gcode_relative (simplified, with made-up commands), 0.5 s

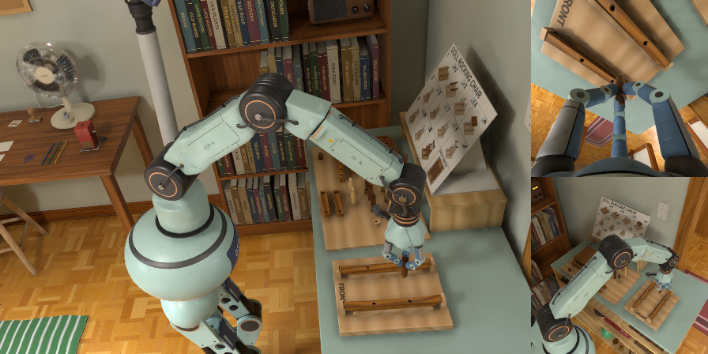R 557 -189 162, 0 2 -100, 99 16 1, 10, tips 0 -11 146, 12 7 146, -12 7 146. Base. Camera 379 -1042 1165, -11 77 -63, 99 2 -15

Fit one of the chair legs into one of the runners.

G91 G1 X5.5 Y-33.6 Z-26.6 A-0.3 B0.1 C0.5 S0.0
